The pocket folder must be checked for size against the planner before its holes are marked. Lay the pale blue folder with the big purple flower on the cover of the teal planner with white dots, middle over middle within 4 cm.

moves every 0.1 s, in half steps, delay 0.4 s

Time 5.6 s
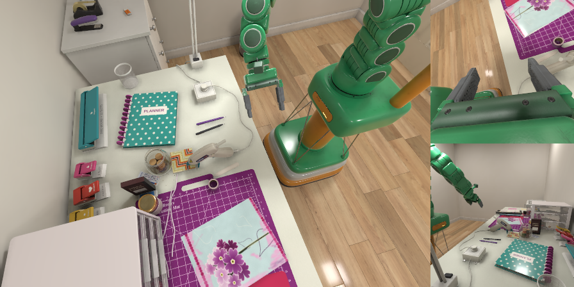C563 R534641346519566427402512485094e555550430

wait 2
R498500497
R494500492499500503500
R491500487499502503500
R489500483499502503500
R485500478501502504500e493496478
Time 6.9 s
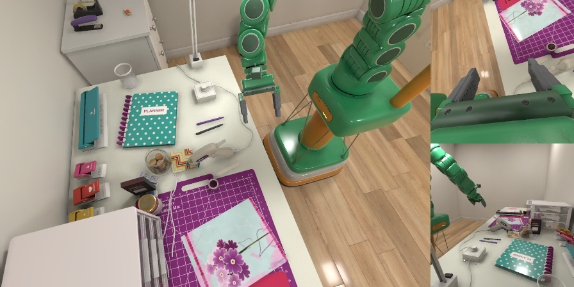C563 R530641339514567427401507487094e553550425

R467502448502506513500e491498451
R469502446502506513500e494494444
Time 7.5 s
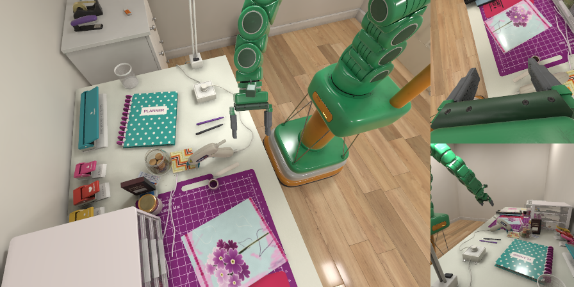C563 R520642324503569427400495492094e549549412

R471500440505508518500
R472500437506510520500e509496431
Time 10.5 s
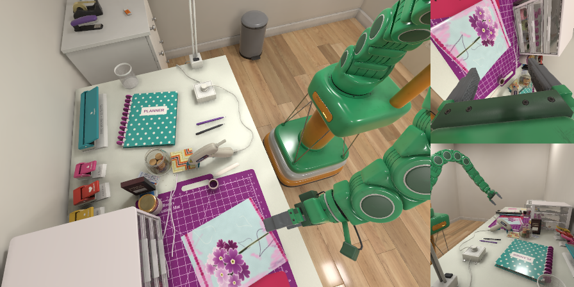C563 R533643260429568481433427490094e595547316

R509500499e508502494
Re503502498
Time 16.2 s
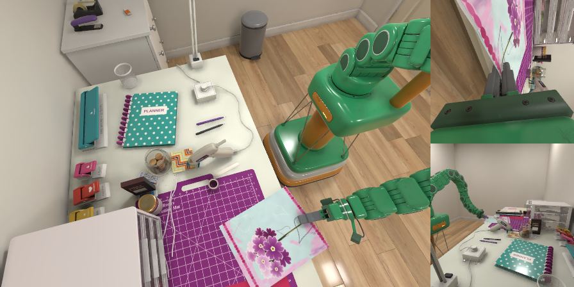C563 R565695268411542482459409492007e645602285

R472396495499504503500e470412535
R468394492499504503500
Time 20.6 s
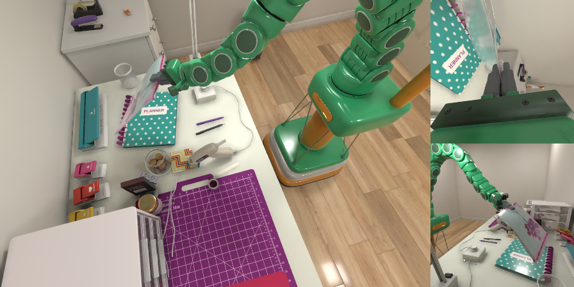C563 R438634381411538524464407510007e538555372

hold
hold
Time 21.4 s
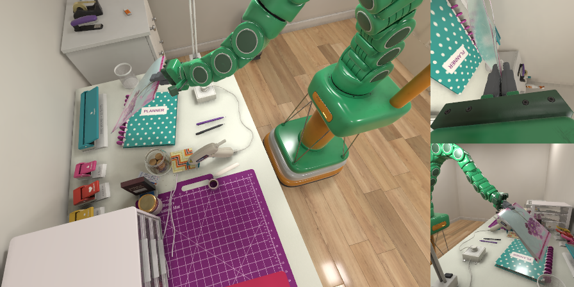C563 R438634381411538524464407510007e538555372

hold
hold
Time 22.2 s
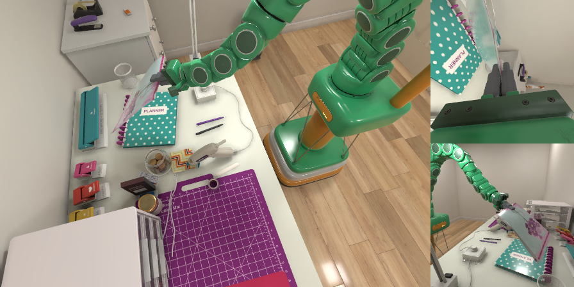C563 R437636381411538524464407510007e537557372

R510594500498502489500
R512592499497502488500
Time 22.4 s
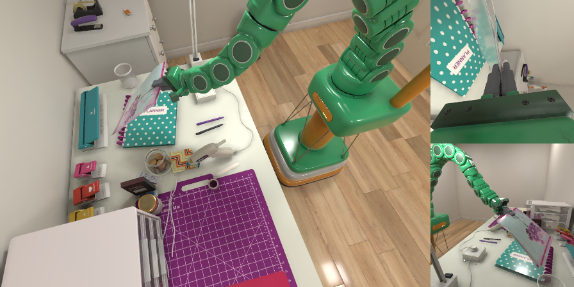C563 R436648381411538524463408510007e531567372

R512584499498500489500
R510574500499500491513
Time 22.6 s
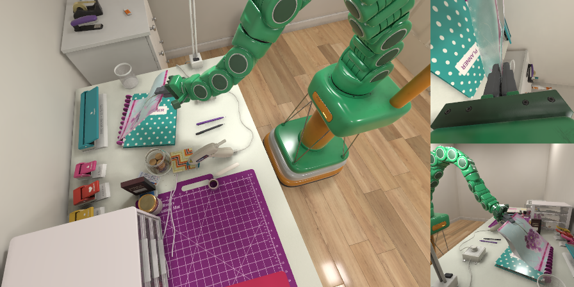C563 R436655382412540524462408511007e529570372

R506554501498500494500e485534496
R503534501
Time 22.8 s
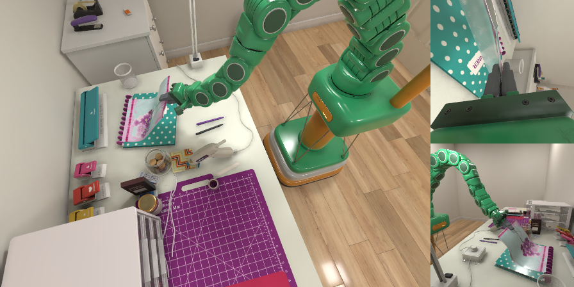C563 R437666382413543524458410512007e525576372

R503518501499500498500
hold
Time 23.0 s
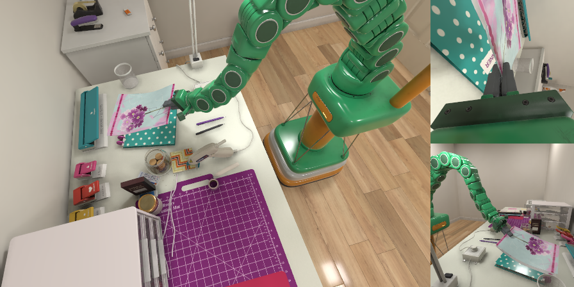C563 R438675382415547524455412513007e523582372

hold
hold
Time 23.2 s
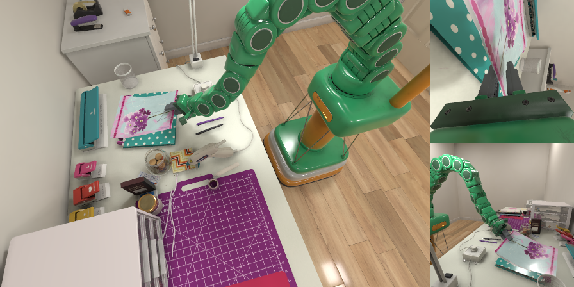C563 R439682382416549524453413513020e521586372

hold
hold
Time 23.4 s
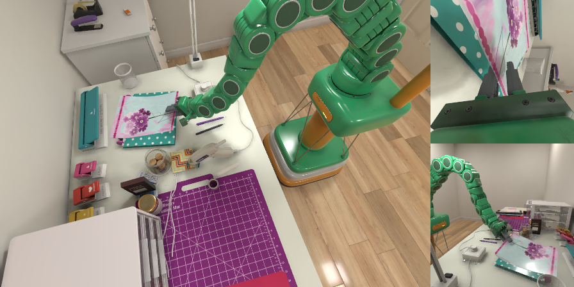C563 R439684382416550524452413513020e520588372

R520498494498500494500
R541498489497500488500
R553496486495500486500
R558490485497500485540
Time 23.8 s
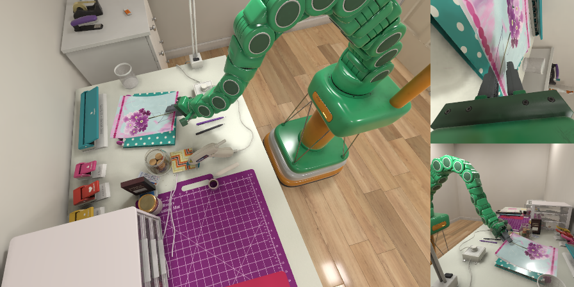C563 R439684382417550524452413513020e520588372

R550462488497500485540
R537432490497500488540e548422489
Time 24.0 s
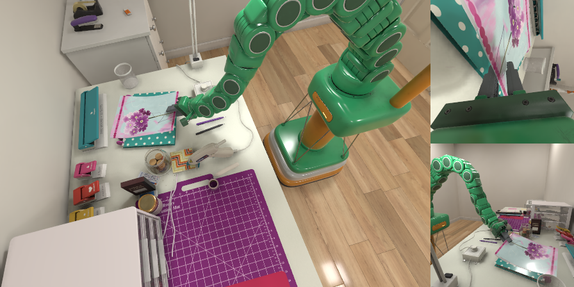C563 R441684381417552523450414514020e521587372

R522410493497500492540e555414485
R514404495499500496537e555418482
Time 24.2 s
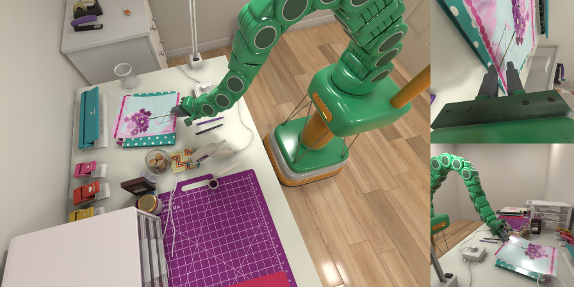C563 R447684380420556522446417515020e524583371

R509412499499500498500e551432482
R506430498499500498500e544448483
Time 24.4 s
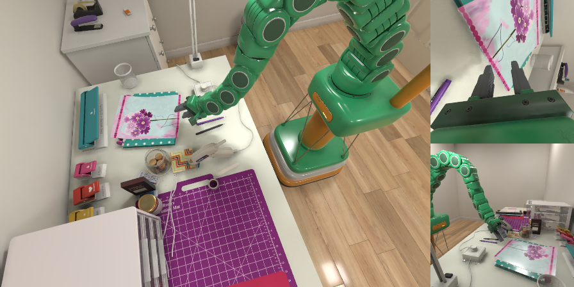C563 R453680378423560521442420516042e528577371

R502462499e523472487
R500486500
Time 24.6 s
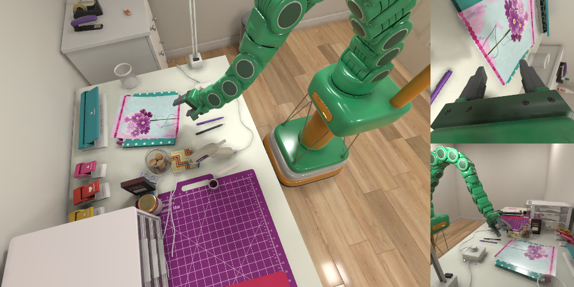C563 R455671377425563521439422517071e534568369

hold
hold
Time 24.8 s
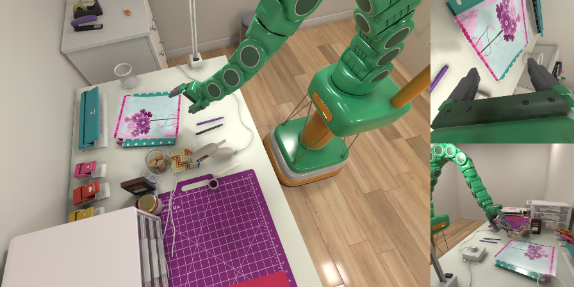C563 R457661377425564520439423517094e540560367

hold
hold
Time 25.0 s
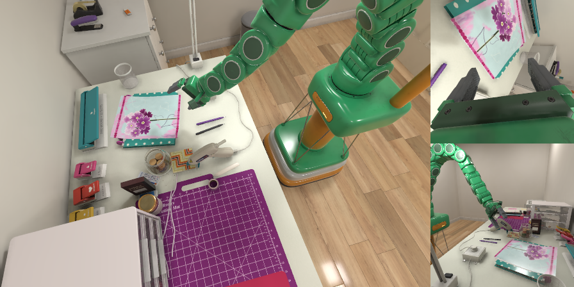C563 R457657377426564520438423517094e542557366

R500498500
hold
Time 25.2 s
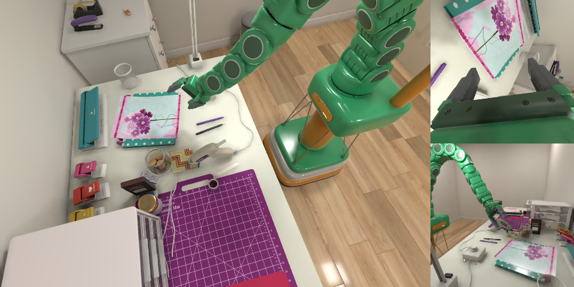C563 R457656377426564520438423517094e542557366

R500498500
hold
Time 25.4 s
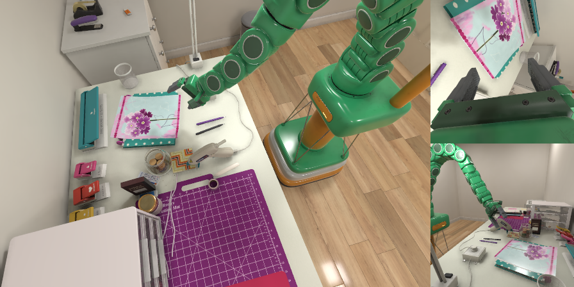C563 R457656377426564520438423517094e542556366

hold
hold
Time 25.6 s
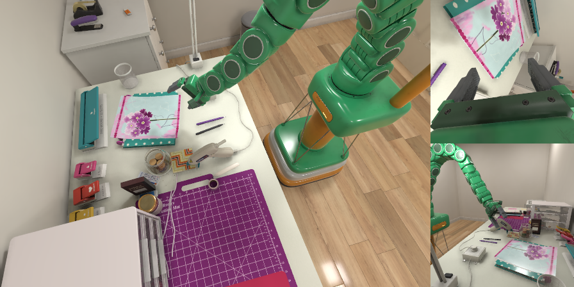C563 R457656377426564521438423517094e543556366

hold
hold
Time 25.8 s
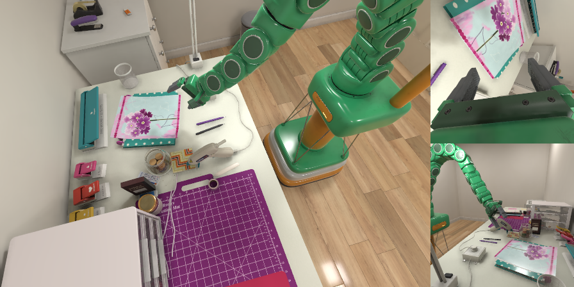C563 R457656377426564521438423517094e543556366

done
